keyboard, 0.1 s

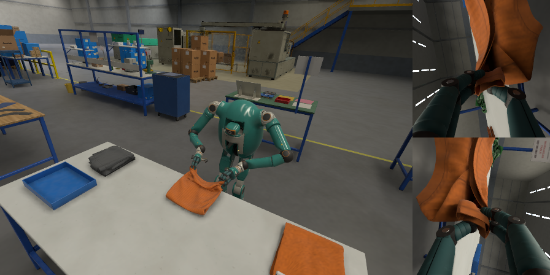R -55 852 1175, -22 17 -96, 12 -97 -20, 0, tips 0 -4 141, 12 6 145, -12 5 144. L 143 854 1046, -74 17 -65, 24 97 -2, 0, tips 0 8 145, 12 -2 145, -12 -3 148. Base. Camera 909, 2 45 89, 100 -5 0

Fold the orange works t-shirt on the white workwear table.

R> d1 f3 w1 L> a1 f3 w2
